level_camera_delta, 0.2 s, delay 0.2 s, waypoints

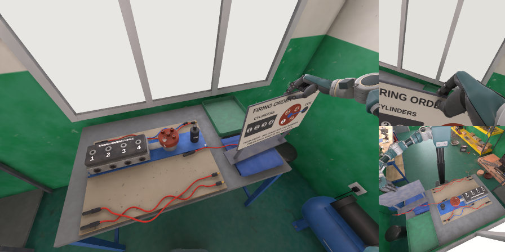R 419 374 521, -49 84 24, -20 -38 90, 3, tips 13 34 123, 23 53 126, 6 51 125, -10 43 56, -22 42 51. Base. Camera 815, 0 74 68, 100 0 0

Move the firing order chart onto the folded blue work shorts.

R490500520500500500509t500494500i499505499m500507500r500499501l501499500 B500500500
